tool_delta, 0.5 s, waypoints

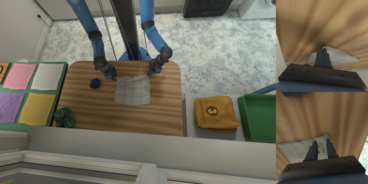R -278 839 404, 11 99 -1, 5 0 100, 30. L -16 850 427, -50 85 -18, 33 0 -94, 2. Base. Camera 1028, -11 94 32, 99 12 0

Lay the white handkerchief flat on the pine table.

R501504500500501497500 L500500500500500500503 B500500500
